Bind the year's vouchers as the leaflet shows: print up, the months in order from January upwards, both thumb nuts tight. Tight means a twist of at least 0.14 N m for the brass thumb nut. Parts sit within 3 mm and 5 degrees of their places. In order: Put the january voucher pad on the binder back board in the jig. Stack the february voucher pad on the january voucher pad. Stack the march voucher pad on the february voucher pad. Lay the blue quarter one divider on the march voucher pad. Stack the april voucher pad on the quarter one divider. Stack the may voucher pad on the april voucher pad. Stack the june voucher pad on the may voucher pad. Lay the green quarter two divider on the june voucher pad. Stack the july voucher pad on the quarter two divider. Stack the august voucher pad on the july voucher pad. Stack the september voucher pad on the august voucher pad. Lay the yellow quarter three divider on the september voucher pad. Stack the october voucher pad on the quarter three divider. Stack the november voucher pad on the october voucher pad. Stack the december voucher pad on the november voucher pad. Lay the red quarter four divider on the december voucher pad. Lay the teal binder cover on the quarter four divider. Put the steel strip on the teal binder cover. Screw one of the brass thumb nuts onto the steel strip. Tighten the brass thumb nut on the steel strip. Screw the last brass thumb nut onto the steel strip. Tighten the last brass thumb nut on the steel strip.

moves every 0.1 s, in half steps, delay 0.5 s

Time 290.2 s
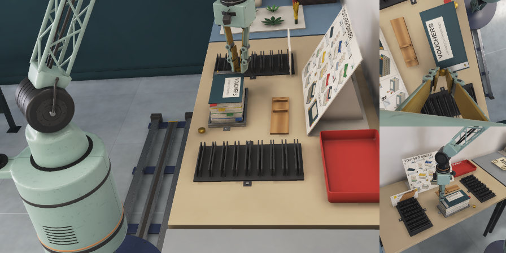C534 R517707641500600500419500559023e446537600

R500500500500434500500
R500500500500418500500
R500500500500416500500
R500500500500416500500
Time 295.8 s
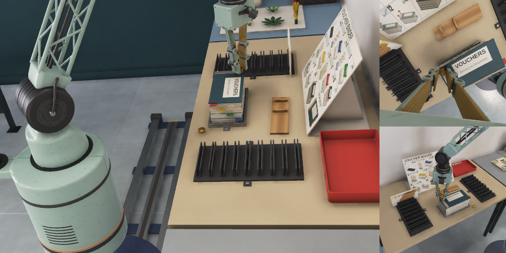C534 R517707641500600500423500436024e446537599

R501500501500580500500
R501500501500552500500
R500500500501522499500
hold
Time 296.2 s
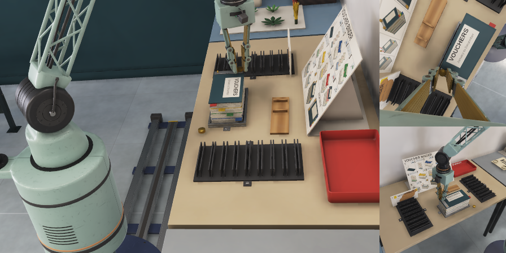C534 R517707641500600500400500491024e446537599

hold
R500500500499526501500
R500500500499546501500
R500500500500538500500
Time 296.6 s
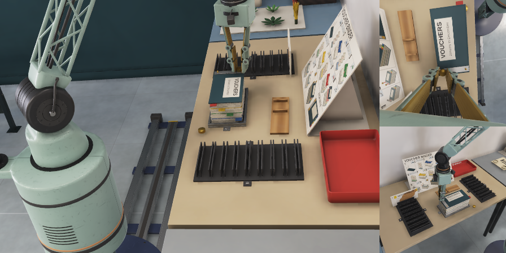C534 R517707641500600500409500541023e447537600

hold
R500500500500504500500
hold
hold
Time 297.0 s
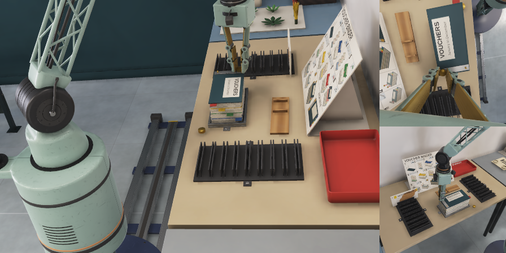C534 R517707641500600500412500548024e446537599

hold
hold
R500500500500500500514
hold
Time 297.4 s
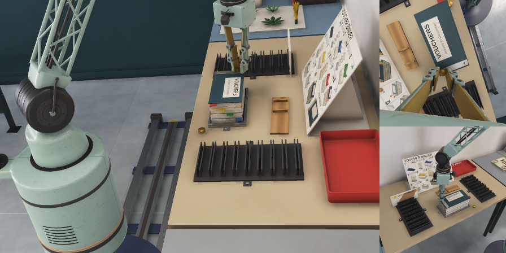C534 R517707641500600500421500562024e446537599

hold
hold
hold
hold
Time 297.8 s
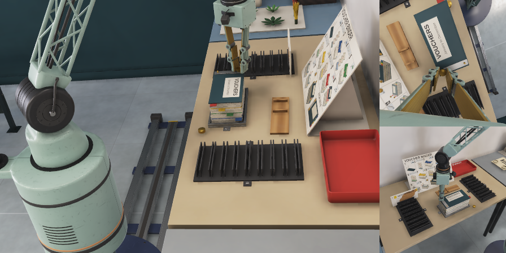C534 R517707641500600500421500562024e446537599

R500480500500500500504
R497462497500498500500
R491460489500486500500
R485480481500470500500
R477494467500450500500
R468498455500434500500
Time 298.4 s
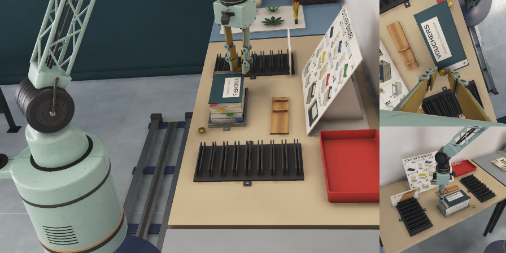C534 R517707641500600500422500562038e446537599

R462498447500422500500
R462500447499420501500
R461500446499420501500
R461500446497420500500
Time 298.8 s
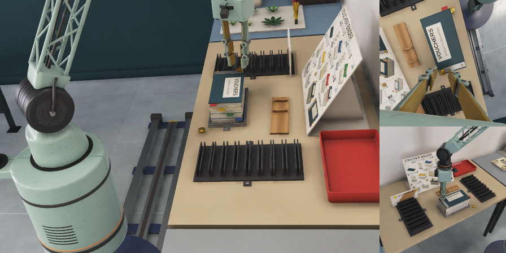C534 R515701639500600500416500554042e442533596

R462500447497420500500
R462498447497422500500
R463500449497422503500
R462500450497422503500
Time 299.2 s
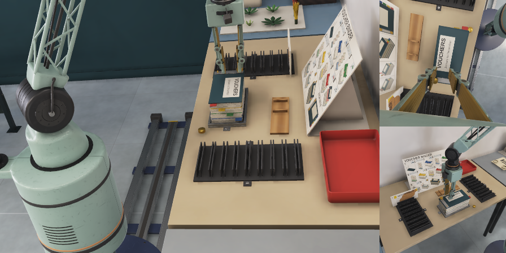C534 R508700629501600501400501505042e437529590

R465500450496424502500
R462500447497424500500
R461500449499422501500
R463500449499424501500
